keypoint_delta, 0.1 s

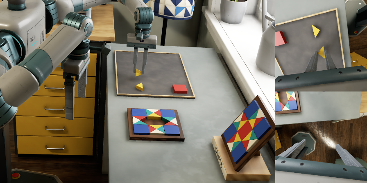R -133 739 1233, 0 100 0, -16 0 -99, 128. L 80 916 1868, 0 100 0, -100 0 2, 27. Camera 967, 4 48 88, 100 -8 0

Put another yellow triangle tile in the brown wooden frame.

R500500500500500499500501499 L516483443504500500495500501
